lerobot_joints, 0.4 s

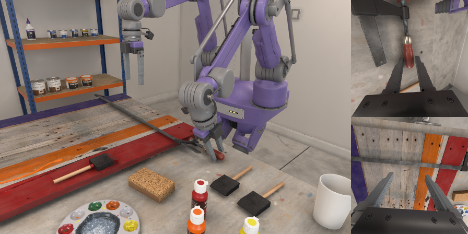R joints -11 17 95 -2 82 11, 488 -76 192, 0 0 -100, 0 100 0, 80. L joints 11 39 118 -4 109 78, 429 292 23, -46 0 -89, -89 0 46, 28. Torso joints 274. Camera 978 706 434, -61 -68 -40, -75 66 2
{"right_j1.pos": -11.3, "right_j2.pos": 17.0, "right_j3.pos": 94.9, "right_j4.pos": -1.7, "right_j5.pos": 81.7, "right_j6.pos": 11.4, "right_grip.pos": 100, "left_j1.pos": 11.3, "left_j2.pos": 39.3, "left_j3.pos": 118.4, "left_j4.pos": -3.6, "left_j5.pos": 108.6, "left_j6.pos": 78.3, "left_grip.pos": 36, "t1.pos": 274.4}

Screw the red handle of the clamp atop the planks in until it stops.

{"right_j1.pos": -11.3, "right_j2.pos": 17.1, "right_j3.pos": 94.9, "right_j4.pos": -1.7, "right_j5.pos": 81.8, "right_j6.pos": 11.5, "right_grip.pos": 100, "left_j1.pos": 12.9, "left_j2.pos": 27.6, "left_j3.pos": 123.9, "left_j4.pos": -0.2, "left_j5.pos": 91.3, "left_j6.pos": 77.3, "left_grip.pos": 23, "t1.pos": 274.4}
